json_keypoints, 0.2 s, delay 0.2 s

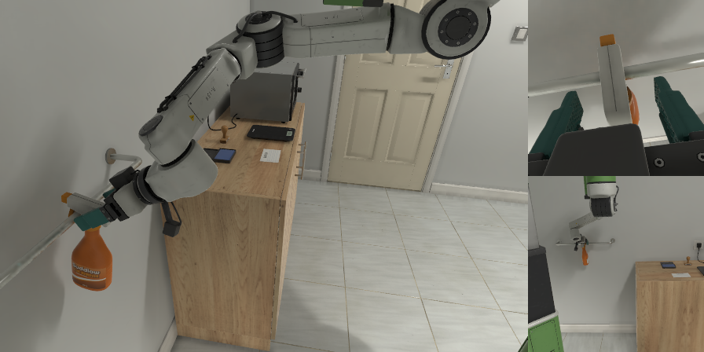R 579 649 214, 62 61 -50, 70 -71 0, 78. Camera -32 710 584, 70 -53 -47, -58 -81 4
{"arm": {"points": [505.2, 575.6, 273.4, 544.9, 683.7, 213.8, 613.9, 613.7, 213.9]}}

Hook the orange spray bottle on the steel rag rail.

{"arm": {"points": [464.0, 535.6, 296.6, 497.1, 647.6, 233.2, 576.9, 566.1, 233.5]}}
